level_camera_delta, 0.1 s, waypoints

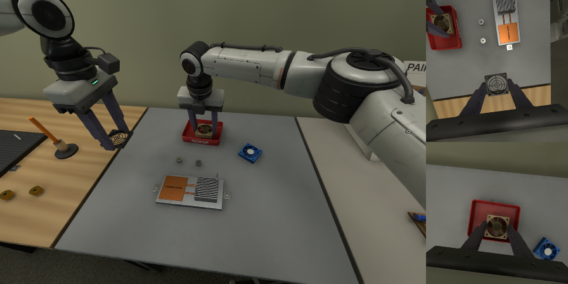R -29 389 442, 3 98 17, 99 0 -17, 59. L -258 297 309, 0 100 0, -12 0 -99, 59. Base. Head -4 46. Camera 429, 0 72 70, 100 0 0

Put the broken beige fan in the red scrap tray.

R501510500500500500490 L499500501500499500490 B500500500 E501500
